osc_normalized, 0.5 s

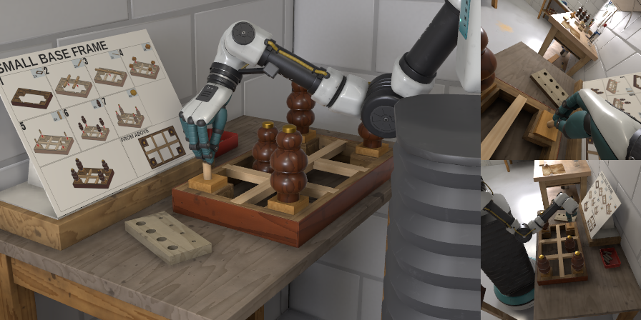R 492 -242 112, 1 0 -100, 50 87 0, 0, tips 16 44 124, 24 51 125, 7 48 123, -10 43 56, -22 41 51. Base. Camera 198 1011 566, 17 -93 -34, -98 -18 -1

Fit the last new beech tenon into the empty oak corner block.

[0.003, -0.003, -0.022, 0.000, 0.000, 0.000, 1.00, 0.000, 0.000, 0.000, 0.000, 0.000, 0.000, 0.000, 0.000, 0.000, 0.000, 0.000, 0.000, 0.000, 0.000, 0.000, 0.000, 0.000, 0.000]
